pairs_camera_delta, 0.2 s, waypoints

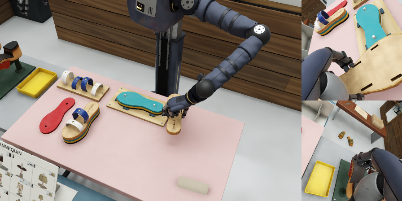R -546 -440 1397, -1 69 73, -60 58 -55, 96, tips 15 -12 123, 21 106 124, 4 106 125, -13 107 122, -28 104 102. L 111 64 1319, -1 69 73, 98 13 -11, 52, tips 15 -14 125, 23 -82 125, 7 -78 125, -9 -40 59, -19 -35 60. Base. Camera 1919, 1 -69 -73

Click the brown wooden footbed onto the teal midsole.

R: position x=+0 y=+0 z=+0 | L: position x=-24 y=-24 z=+6 rotation rx=+0.5 ry=-8.8 rz=-9.3 grip=-15 thumb thumb_x=+5 thumb_y=-51 thumb_z=-20 index index_x=-1 index_y=+29 index_z=-6 middle middle_x=-2 middle_y=+28 middle_z=-10 ring ring_x=+0 ring_y=+0 ring_z=+0 little little_x=+1 little_y=+0 little_z=+0 | base forward=+0 left=+0 turn_left=+0.0
